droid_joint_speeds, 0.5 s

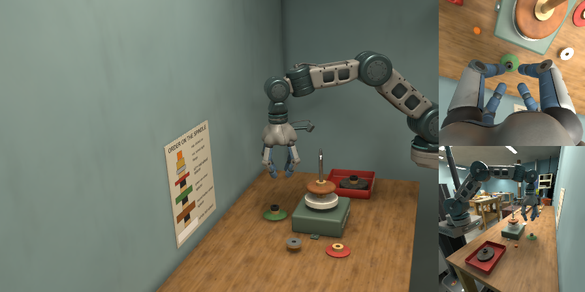R joints 18 -45 38 66 0 76 -38, 642 165 167, -1 0 -100, 41 91 0, 42, tips 0 -30 158, 30 0 158, 0 31 158, -30 0 158. Torso joints 589. Base. Camera 217 1485 724, 41 -86 -32, -91 -41 -8

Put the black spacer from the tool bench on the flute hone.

[-0.02, 0.07, 0.31, -0.06, 0.00, -0.25, -0.05, 0.74, 0.000, 0.000, 0.000, 0.000, 0.000, 0.000, 0.000, 0.000, 0.000, 0.000, 0.000, 0.000, 0.001, 0.000, 0.000, 0.000]
